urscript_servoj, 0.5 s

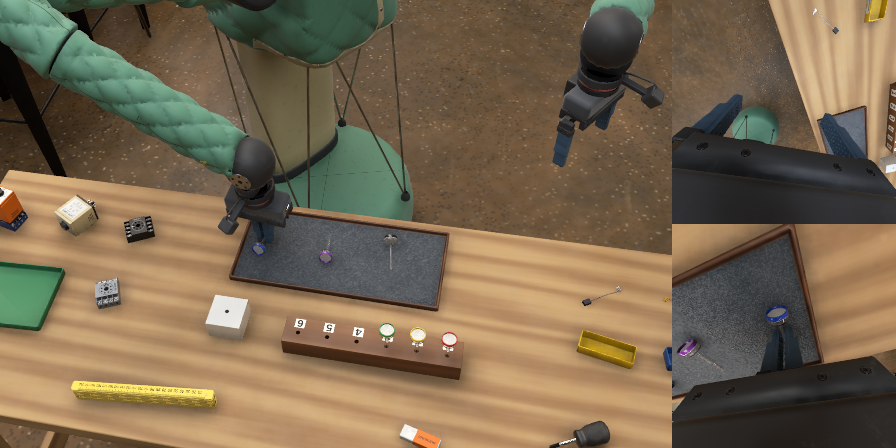R joints 11 115 -33 131 101 -59 -90, 452 -552 19, -3 6 -100, -88 -47 0, 5. L joints 101 11 -86 78 99 -97 69, 823 -144 234, 0 0 -100, 0 -100 0, 110. Torso joints 524. Camera 1232 -1063 1165, -47 42 -77, 69 72 -3
servoj([0.1966, 2.0096, -0.5778, 2.2947, 1.7556, -1.0225, -1.5756]) # right
rq_move(244) # right
servoj([1.7608, 0.1885, -1.5080, 1.3671, 1.7301, -1.6995, 1.1956]) # left
rq_move(0) # left
set_torso([0.524])

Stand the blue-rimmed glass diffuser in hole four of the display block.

servoj([0.2168, 2.0448, -0.5486, 2.3172, 1.7236, -1.0290, -1.5429]) # right
rq_move(240) # right
servoj([1.7608, 0.1893, -1.5078, 1.3680, 1.7302, -1.6994, 1.1957]) # left
